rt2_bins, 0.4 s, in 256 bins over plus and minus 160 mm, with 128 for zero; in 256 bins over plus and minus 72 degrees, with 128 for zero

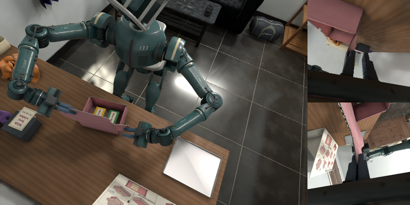R 541 -91 262, -16 85 -51, -99 -12 12, 2. L 509 129 143, 5 -86 -50, 99 12 -10, 17. Base. Camera 770 268 974, -49 -7 -87, -33 94 11

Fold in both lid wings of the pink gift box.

0 128 128 128 128 128 128 255 117 108 129 127 128 127 124 128 128 128
